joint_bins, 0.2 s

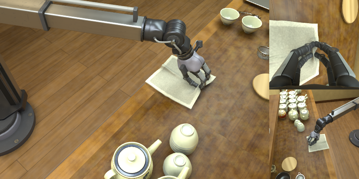R joints -73 309 309 0 -59 24, 414 1170 30, 15 50 -85, 62 62 47, 0, tips 18 -2 147, 18 7 148, -18 6 147, -18 -10 146. Torso joints 771. Camera 1017 854 791, -61 6 -79, 9 100 1

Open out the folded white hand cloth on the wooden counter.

128 128 128 124 135 128 0 128 128 128 128 128 128 128 128 128 128 128 128 128
